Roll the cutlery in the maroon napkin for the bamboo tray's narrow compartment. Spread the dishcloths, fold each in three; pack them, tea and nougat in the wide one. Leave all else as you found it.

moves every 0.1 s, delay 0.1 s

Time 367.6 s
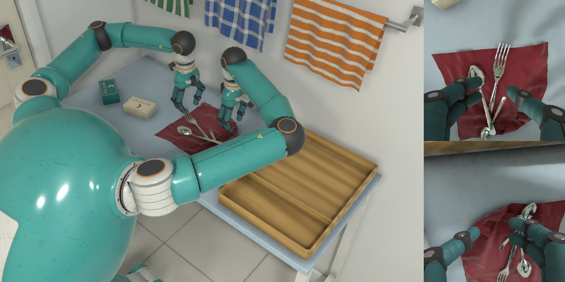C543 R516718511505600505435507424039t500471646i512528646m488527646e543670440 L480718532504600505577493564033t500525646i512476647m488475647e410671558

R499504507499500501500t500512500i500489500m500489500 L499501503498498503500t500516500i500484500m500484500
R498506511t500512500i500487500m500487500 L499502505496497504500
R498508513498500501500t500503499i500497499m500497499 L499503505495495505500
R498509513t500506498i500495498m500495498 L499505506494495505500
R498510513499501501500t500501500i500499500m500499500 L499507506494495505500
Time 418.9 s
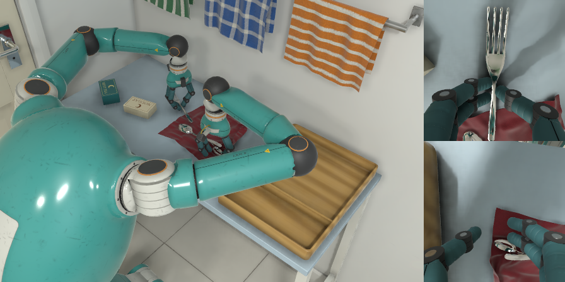C543 R501727485500600500414500551035t500473646i512526647m488525647e547671425 L471736555500600500589499545004t500510644i512490646m488489646e397678563

L514492474500489501500
L519496464500488500500
L522498459500487500500
L524500456500487500500
L524501457500488500500
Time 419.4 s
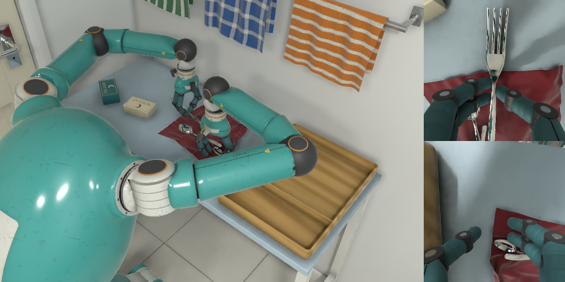C543 R501727485500600500414500551035t500473646i512526647m488525647e547671425 L479732540500600500578500562004t500510644i512490646m488489646e408677560

L522502462500490500500
L518503470
L513503479
L507503489
L503503495
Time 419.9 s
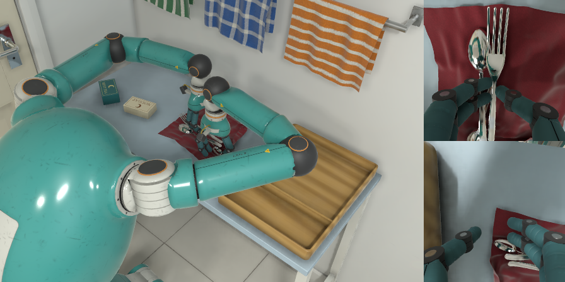C543 R501727485500600500414500551035t500473646i512526647m488525647e547671425 L490733521500600500569500572004t500510644i512490646m488489646e423678552

hold
L500501500
hold
hold
L499500500500499500500t500496498i500503499
Lt500499500i500501500m500501500
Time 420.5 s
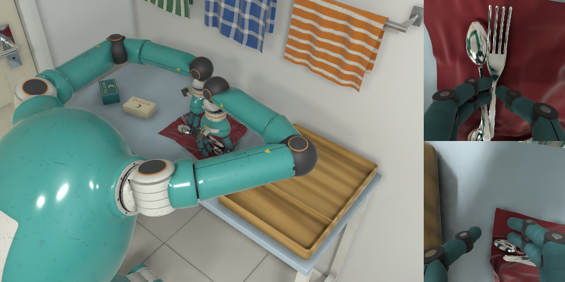C543 R501727485500600500414500551035t500473646i512526647m488525647e547671425 L491734520500600500569500572004t500510644i512490645m488489646e424679552

Lt500501500i500499500m500499500
Lt500502500i500498500m500498500
Lt500503500i500496500m500496500
Lt500504500i500495500m500495500
Lt500506500i500495500
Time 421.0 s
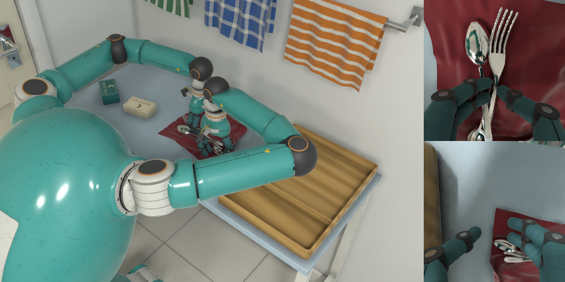C543 R501727485500600500414500551035t500473646i512526647m488525647e547671425 L491734520500600500569500573008t500512644i512488646m488487646e423679552

Lt500505501i500496501
Lt500504501i500497501m500498501
L499498501500499500500t500506501i500494501m500495501
R499500500 L499491501500496500500t500509500i500491500m500491500
R498501501500501500500 L499483501500492500500t500508500
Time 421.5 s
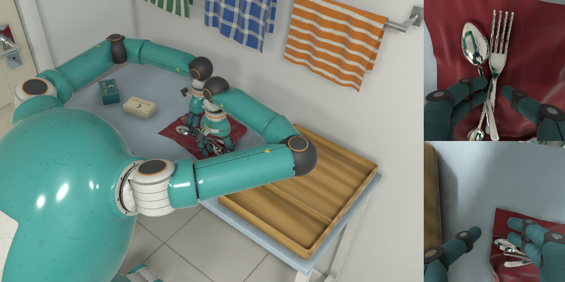C543 R501727485500600500414500551035t500473646i512526647m488525647e547671425 L490734520500600500568500573021t500519645i512482647m488482647e423679552

R498501501500502500500 L497482502500487500500m500495500
R498501501500502500500 L495486503500483500500
R497501501500502500500 L492491502500482500500
R497502501500502500500 L489494501500482500500
R497502501500502500500 L486495501500482500500e489494506
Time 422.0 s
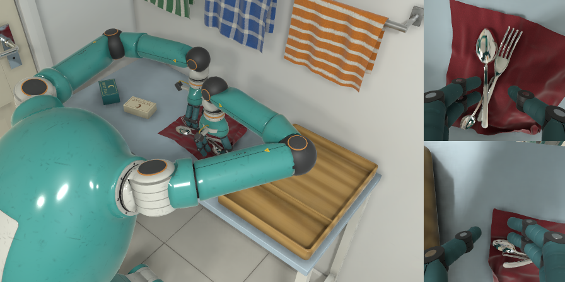C543 R500727485500600500415500553035t500473646i512526647m488525647e547671426 L488726521500600500547500588036t500527645i512474646m488474647e421675553

R497501501500502500500 L485496501499482501500e488494506
R497501502500502500500 L484497500499482501500
R497502502500502500500 L483498499500483500500
R497502501 L483500498500483500500
R497501501500502500500 L484499499500482500500
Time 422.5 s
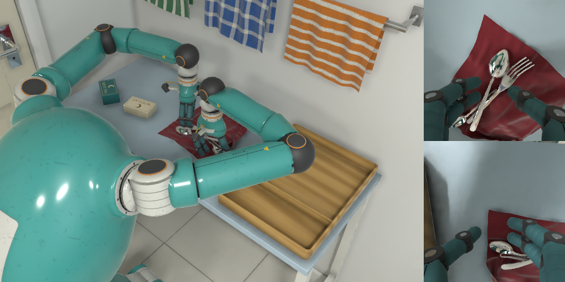C543 R498728486500600500417500556035t500473646i512526647m488525647e547672428 L480724521500600500515500599036t500527645i512474646m488474647e414672557

R497501501e498490503 L486499499500482501500
R497501502500502500500e497479503 L488500498499482501500
R496501502e494465502 L489501498499482500500
R496501501500502500500e490456503 L489502499500482500500
R497501501500502500500e488458503 L489503499500483500500
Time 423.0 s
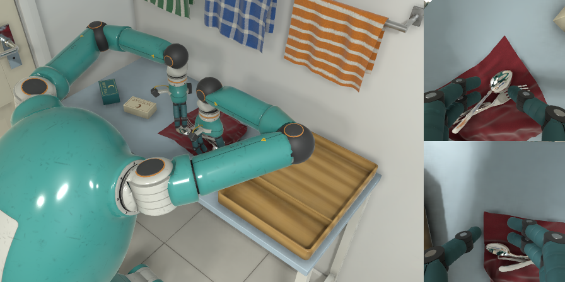C543 R496729487500600500419500559035t500473646i512526647m488525647e545663430 L472724520500600500480500598036t500527645i512474646m488474647e408672559

R497500502500502501500e488465503 L490503498500483500500
R497501502500502501500e488470504 L490504498500482501500
R497501501500502500500e488473504 L491505498500482501500
R497501501500502500500e487476505 L491506498500482500500
R497501501500502500500e488479505 L491507497500483500500e493498502
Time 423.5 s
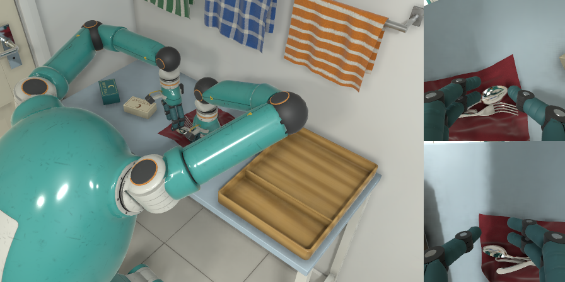C543 R495730487500600500421500562035t500473646i512526647m488525647e538644432 L467726520500600500448500586036t500527645i512474646m488474647e405672560

R498500501e491486504 L494505497500488500500e495483500
R499500501500501500500e495492502 L497503499500493500500e497469497
Re497495501 L499503497499496500500e499458493
R499500501 L498503494499497501500e504443484
R499501500500501500500e496495501 L497502499500495501500e505434476
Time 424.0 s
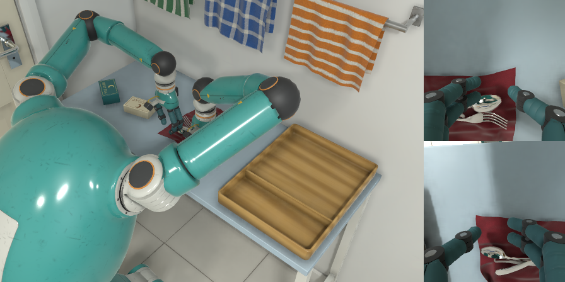C543 R494730488500600500423500564035t500473646i512526647m488525647e534637434 L464729518500600500432500573036t500527645i512474646m488474647e402660559

Re495493501 L497501504500493500500e503441473
R499500501 L497501504500492499500e504456475
L498502502500494499500e504474483
L499501501
hold
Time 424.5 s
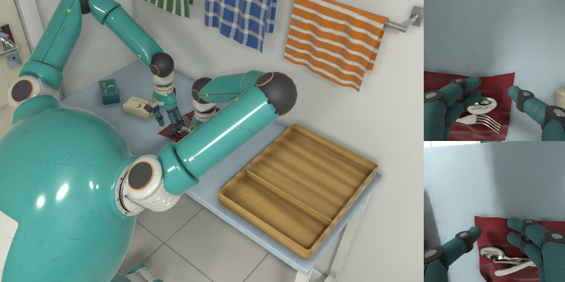C543 R494730488500600500424500565035t500473646i512526647m488525647e532635435 L462730518500600500424500565036t500527645i512474646m488474647e405633547

hold
hold
R499502500e497496502 L500502500
R499504500501501500500e496495502 L500504500
R500505500e496495503 L500507500e505499497
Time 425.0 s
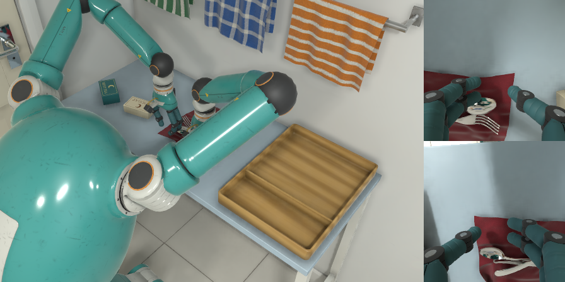C543 R493731488500600500424500565035t500473646i512526647m488525647e532635435 L462730518500600499424501565036t500527645i512474646m488474647e405633547

R500507500e495495504 L500508500501500501500e507497495
R500508500e494495505 L501507500e508496494
R500507500501500501500e495496504 L500508500e507497495
R499506500e495495504 L500507499e506497496
R500507500e495496505 L500507499e506498496
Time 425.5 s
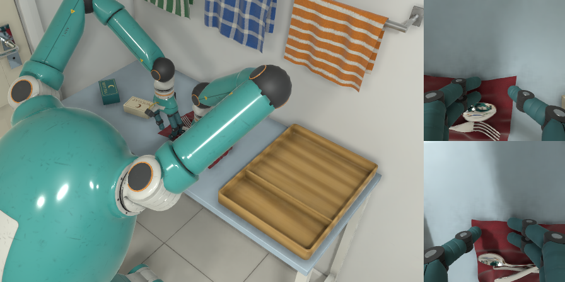C543 R493734488499600501424499565035t500473646i512526647m488525647e529632438 L462734518499600500424499565036t500527645i512474646m488474647e408632545

R500506500e496498504 L501505500e504498496
R500503500e497498502 L500503500
L500502500
R500502500
hold
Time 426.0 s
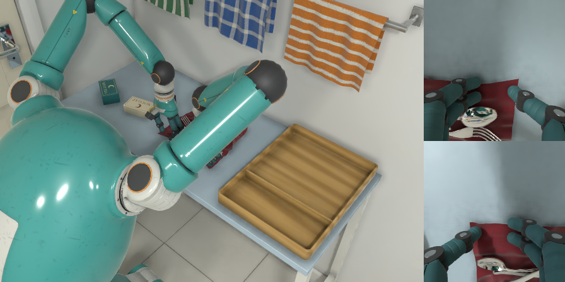C543 R493736488499600501424499565035t500473645i512526647m488525647e527630439 L462737518500600500424500565036t500527645i512474646m488475646e410631543

hold
Rt500505500i500494500m500494500 L500502500t500496500i500504500m500504500
R499502501
Rm500494500 L501503499t500496500i500504500m500504500
R498502501t500505500i500494500m500494500 L501503499t500496500i500504500m500504500
R499503501t500504500i500494500m500494500 L501503499i500504500m500504500
R499503501t500504501i500494500m500494500 Lt500496500i500504500m500504500
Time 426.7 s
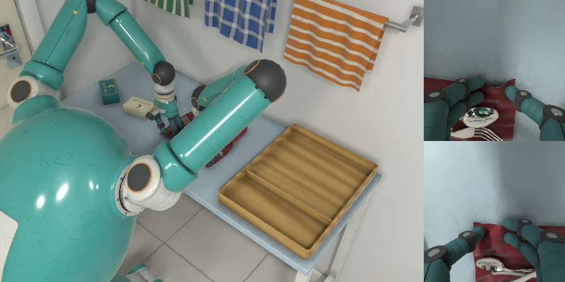C543 R493736488499600501424499565024t500479645i512520647m488520647e527630440 L463737517500600500424500565028t500523645i512478646m488478646e411631543

Rt500504500i500494499m500494499 L500503500t500496500i500504500m500504500
R499503500t500505500i500494499m500493499 L501503500i500504500m500504500
R499503501t500505500i500495500m500493499 L501503499t500497500i500504500m500504500
Rt500504500i500496500 Lt500497500i500504500m500504500
R500502500t500504500i500496500m500494499 L500503500t500497501i500504501m500504501
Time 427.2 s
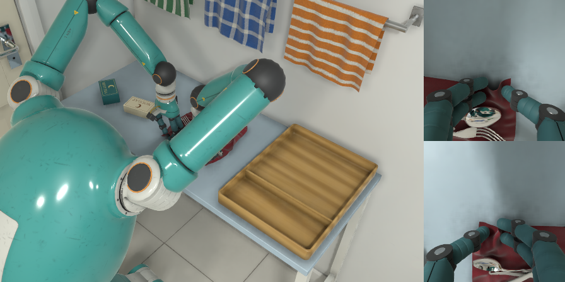C543 R492736489499600502424498565010t500486645i512511646m488515647e526630441 L464737517500600500424500565018t500518645i512484646m488482646e412631542

R500502500t500504500i500495500m500499499 L500503499t500497500i500504500m500504500
R499503501t500504500i500495500 L501503499t500497501i500505500m500505500
Rt500504500i500495500 Lt500496500i500505500m500505500
R499502501t500503501i500495500 L500503500t500496500i500505500m500505500
R499502501t500503501i500495500 L501503499t500496500i500505500m500505500
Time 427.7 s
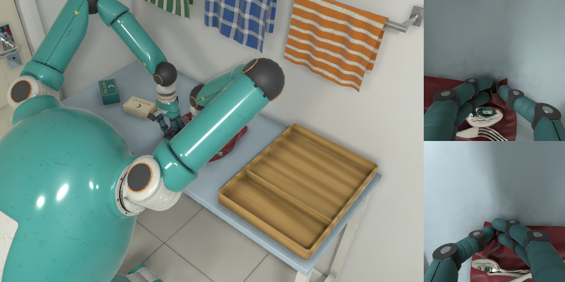C543 R491736489499600501424498565000t500492645i512505647m488513646e526631441 L464736516500600501424499565008t500513645i512490647m488487646e412631542

R499503501t500504501 Lt500496500i500505500m500505500
R499503501t500505500m500501500 L500503499i500505500m500504500
R499503501t500501499m500500501 L500503499t500496501i500505500m500504500
R499503501t500504498i500494498m500497500 L501503499i500505500m500504500
R498502501t500507496i500492496m500494498 Lt500496500m500505500
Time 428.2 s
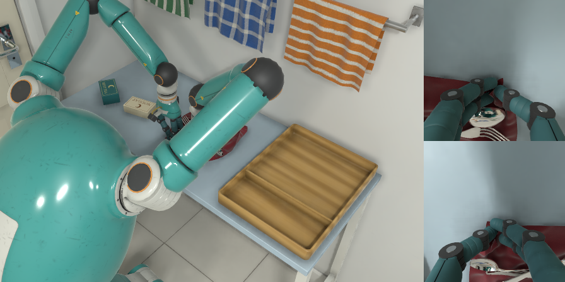C543 R491736490499600501424499565000t500495646i512502648m488514646e526630442 L465736516500600500424500565000t500508645i512496647m488493646e413631542

R498502501t500509496i500492496m500493497 L501504499t500501500m500505500
R499502502m500495498 L501503499t500498499i500502499m500504499
R499502502 L501503499t500494498i500505498m500503498
L501503499t500490496i500507497m500505497
R499502501 L501503499t500489495i500508496m500506496
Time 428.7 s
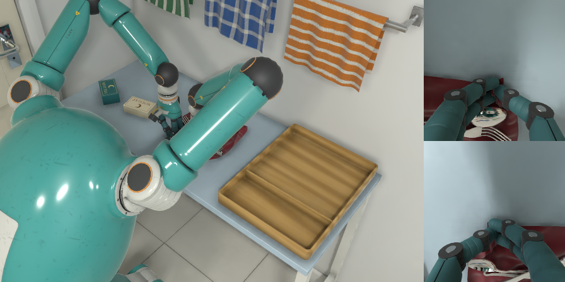C543 R490736490499600501424498565000t500497645i512500646m488509645e525631443 L465736515499600501424499565000t500508646i512498647m488495647e413631541

R498502501 L501503499t500490496m500507497
R498502502 L501503498
L502502498
R499503501
L501503499
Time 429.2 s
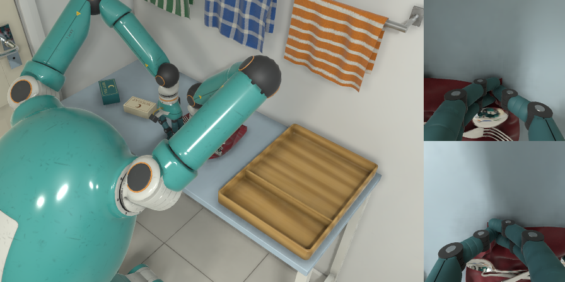C543 R490736491499600501424498565000t500497645i512500646m488509645e524630443 L466736515499600501424499565000t500507646i512499647m488495647e414631541

R499502501
hold
R500502500
hold
L500503500
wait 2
R500492500499499500500e496493497 L500493500e498489493
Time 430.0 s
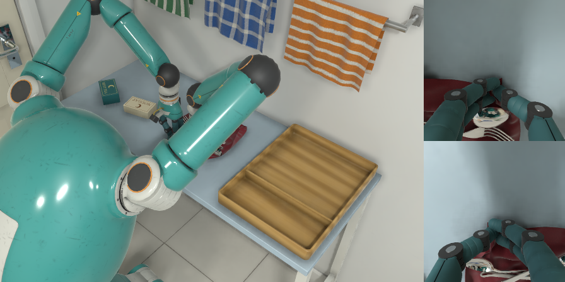C543 R489736491499600501424498565000t500497645i512500646m488509645e524630444 L466736515499600501424499565000t500506646i512499647m488495647e414632541

R501482499499498499500e501494491 L499484500499502499500e491487495
R501481498499492499500e510502488 L498481499500509499500e486496505
R501486498499485500500e514509489 L497485499500515500500e487505511
R501490499500482500500e514512491 L497490500500518500500e490506509
R500493498500482500500e513512492 L496492499500518500500e492504506
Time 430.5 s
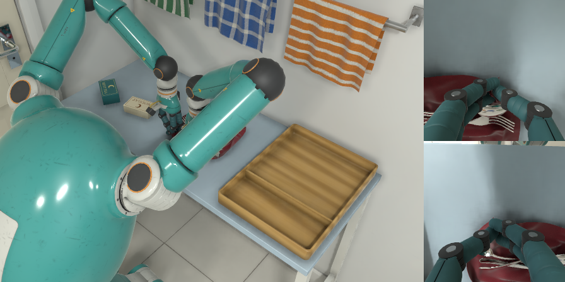C543 R490729491500600500417500555000t500497645i512501647m488509645e527630439 L465729514500600500433500574000t500506646i512499647m488494647e410629542

R500494496500482500500 L495494497500518500500e493506508
R500495497500482500500 L496496497500518500500e494510510
R499498498500482500500 L497498498500518500500e496509508
R498500498500482500500 L497499498500518501500
R499499498500482500500 L498499498500518500500
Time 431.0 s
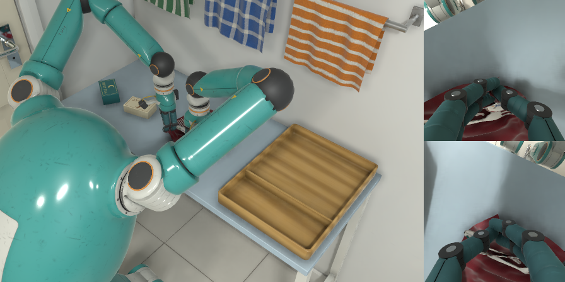C543 R490726489500600500403500524000t500497645i512501647m488509645e531634436 L463727513500600500462500593000t500506646i512499647m488494647e406633546

R499500498500482500500 L498500498500518500500
R499500499500482500500 L499500498500518500500
R499500499500482501500 L499500498500518500500
R499500499500482501500 L498500498500518500500
R499501499500482500500 L499500498500518500500
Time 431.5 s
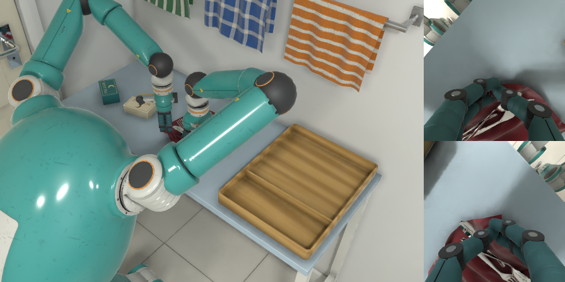C543 R489726488500600500401500489000t500497645i512501647m488509645e532636436 L462726512500600500496500600000t500506646i512499647m488494647e405635548

R499501500501482500500 L499501498500518500500
R499500500501482500500 L499501498500518500500
R499500499500482500500 L499500497500518500500
R498500499500482500500 L499501498500518500500e501500499
R499501499500482500500e500501501 L500501498500518500500
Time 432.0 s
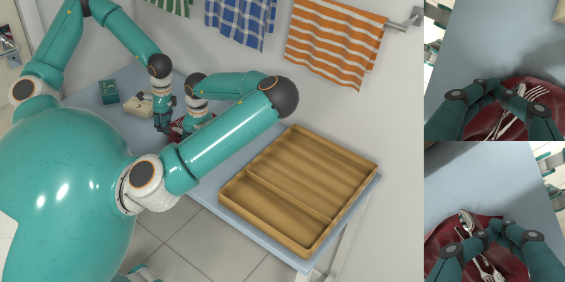C543 R488726488500600500411500455000t500497645i512501647m488508645e534638436 L462726511500600500531500595000t500506646i512499647m488494647e405637549

R499501499500482500500 L500500498500518500500
R499501500500483500500 L500501498500516500500
R499501500500486500500 L500502498500514500500
R499500500500489500500 L501501498500512500500
R499501500500492500500 L501500499500508500500
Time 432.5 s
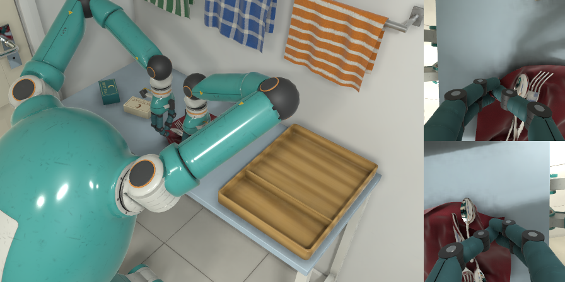C543 R488727488500600500429500429000t500497645i512501647m488508645e534639436 L462727510500600500559500581000t500506646i512499647m488494647e406638550

R500501500500496500500 L500500500500504500500
R500500500 L500500500
hold
hold
hold
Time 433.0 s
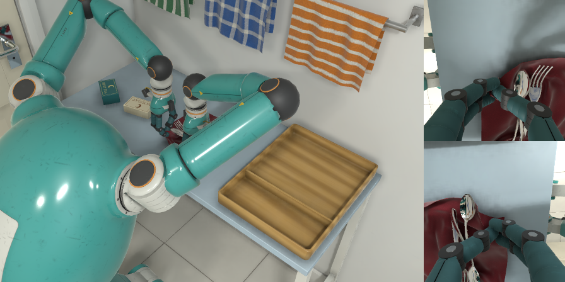C543 R488727488500600500435500424000t500497645i512501647m488508645e535640437 L462727510500600500565500576000t500506646i512499647m488494647e406639550

R501500500t500508496i500491496m500496499 L500500501t500489495i500508496m500509496
R502499500t500509496 L500499502
R504498501 L500498504i500509496
R505498501 L500498505
R505498500m500496498 L500498505
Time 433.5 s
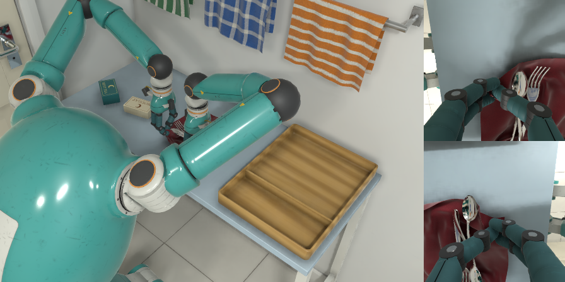C543 R489726488500600500435500424000t500497645i512501647m488508645e535640436 L462727511500600500565500576000t500506646i512499647m488494647e406639550

R505498500 L500498505
R505498501 L500498505
R505498501 L500498505
R506498501 L500498505501500500500
R506498501 L500498505
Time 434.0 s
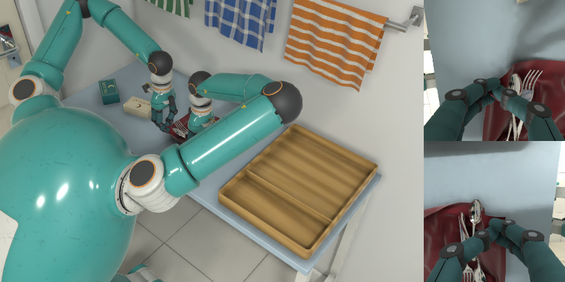C543 R491725489500600500435500424000t500498645i512501647m488508645e536640434 L462725514500600500565500576000t500506646i512499647m488494647e404639551

R499500500 L500500499500500500500
R497502498
L499501499
hold
hold
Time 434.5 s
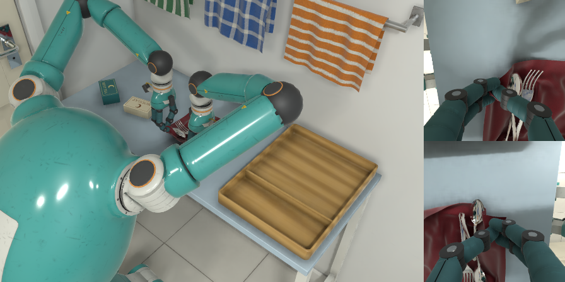C543 R492725488500600500435500424000t500498645i512501647m488508645e536640434 L462725514500600500565500576000t500506646i512499647m488494647e403639551

hold
R503497505 L504498504
R506494509500499500500 L508495507
R508495511499499501500 L510495509499500501500
R510496511498500503500 L510496511498500502500
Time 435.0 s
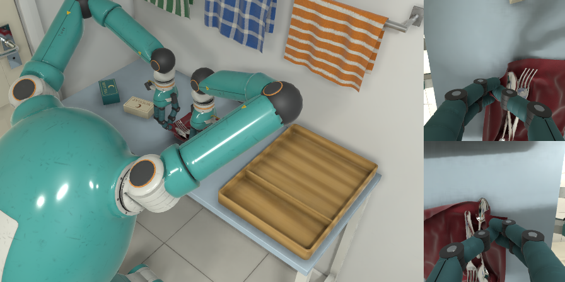C543 R493724491500600500435500424000t500498645i512501647m488508645e536640434 L464724516500600500565500576000t500506646i512499647m488494647e404639551

R510496512497500503500 L510497512497500503500
R510497512497500503500 L511497512497500503500
R510500512497500503500 L510499512497500503500
R510502512496500503500 L510502512497500503500
R509504511496500503500 L510504512496500503500
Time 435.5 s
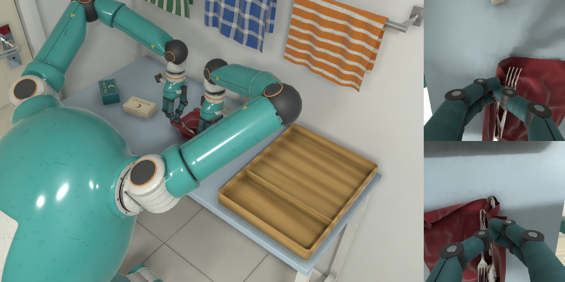C543 R499723497494600494435491424000t500498645i512501647m488508645e536643437 L470723522494600494565509576000t500506646i512499647m488494647e406642552

R509505511497500502500 L509505511496500503500
R509506511497500502500 L508506510497500502500
R509508510497500503500 L508508510497500502500
R508508509497500503500 L508508509497500503500
R507508508497500503500 L507508508497500503500
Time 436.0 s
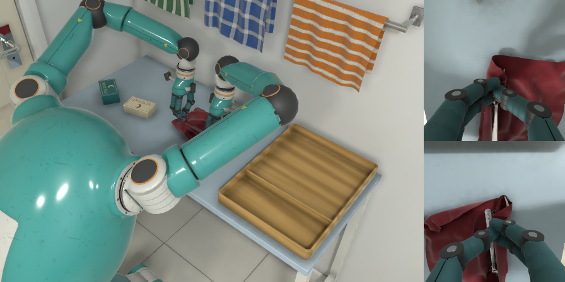C543 R504726504488598486436482425000t500498645i512501647m488508645e536649443 L475727528488598486564518575000t500506646i512499647m488494647e412649552

R506507506497500503500 L506507507497500502500
R504506505497500502500 L504506506497500502500
R503503503498500501500 L503503503498500502500
R501501501
L500500500
